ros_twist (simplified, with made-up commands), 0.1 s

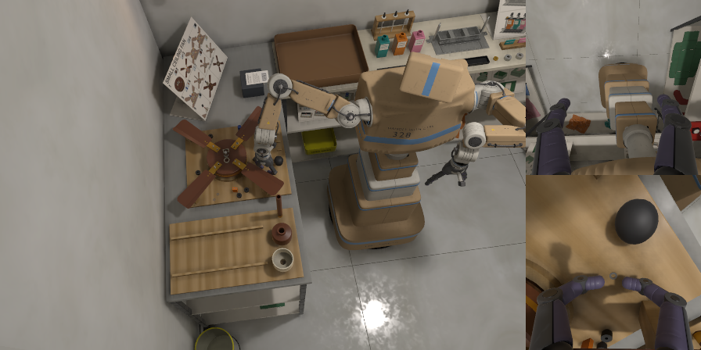R 57 -631 22, 0 0 -100, 71 71 0, 23, tips 0 -20 130, 0 19 131. L 282 91 152, 0 0 -100, 0 -100 0, 126, tips 0 75 146, 0 -74 147. Base. Camera 972 -636 1754, -46 -1 -89, 11 99 -7

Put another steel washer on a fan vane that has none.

right_twist: {linear: {x: -0.003, y: 0.006, z: -0.047}, angular: {x: 0.00, y: 0.00, z: 0.00}}
right_gripper: {position: 0.022}
right_thumb: {thumb_x: 0.000, thumb_y: 0.000, thumb_z: 0.000}
right_index: {index_x: 0.000, index_y: 0.000, index_z: 0.000}
left_twist: {linear: {x: 0.000, y: 0.000, z: 0.000}, angular: {x: 0.00, y: 0.00, z: 0.00}}
left_gripper: {position: 0.126}
left_thumb: {thumb_x: 0.000, thumb_y: 0.000, thumb_z: 0.000}
left_index: {index_x: 0.000, index_y: 0.000, index_z: 0.000}
cmd_vel: {linear: {x: 0.000, y: 0.000}, angular: {z: 0.00}}
